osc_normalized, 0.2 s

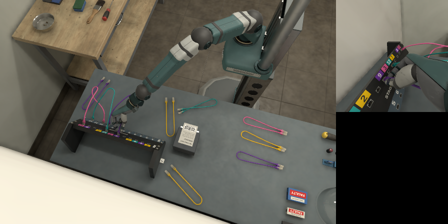R 554 682 986, -11 74 -66, 99 9 -6, 0, tips 15 38 125, 16 58 126, 6 44 68. Base. Camera 155 935 2090, 16 -34 -93, -95 -30 -5

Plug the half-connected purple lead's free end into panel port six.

[0.007, -0.021, 0.012, 0.000, 0.000, 0.000, 0.99, 0.000, 0.000, 0.000, 0.000, 0.000, 0.000, 0.000, 0.000, 0.000, 0.000, 0.000, 0.000]
